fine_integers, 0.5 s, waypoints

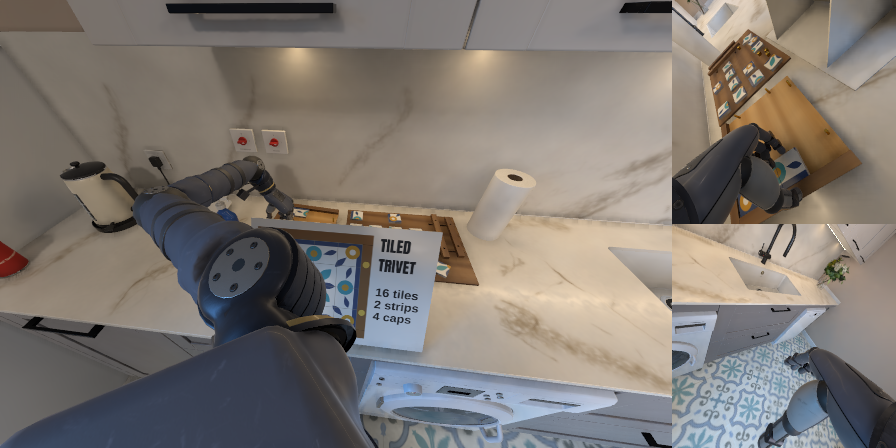R 425 -439 278, 0 0 -100, 100 0 0, 96, tips 15 -12 123, 21 106 124, 4 106 125, -13 107 122, -28 104 102. L 142 707 41, -18 13 -97, -79 57 23, 35, tips 15 -12 125, 15 -81 126, 7 -43 74, -10 -40 65, -21 -38 59. Base. Head 66 43. Camera 84 76 601, 30 67 -68, 91 -41 0
42496,-43862,27773,-22201,-22220,-4,9600,1493,-1204,12306,2112,10564,12424,394,10632,12532,-1255,10668,12163,-2816,10435,10223,14183,70697,4057,13723,-26925,-3090,3523,1519,-1217,12456,1496,-8135,12555,654,-4345,7378,-963,-3989,6507,-2150,-3832,5896,0,0,0,11504,7516

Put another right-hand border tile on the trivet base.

42491,-43848,27781,-22202,-22222,-5,9600,1492,-1200,12307,2113,10562,12425,393,10631,12533,-1256,10666,12164,-2816,10434,10224,17399,70112,6272,16200,-25717,-2852,3546,1525,-1164,12455,1501,-8160,12555,655,-4303,7350,-963,-3984,6560,-2147,-3928,5968,-2,0,0,11499,7516
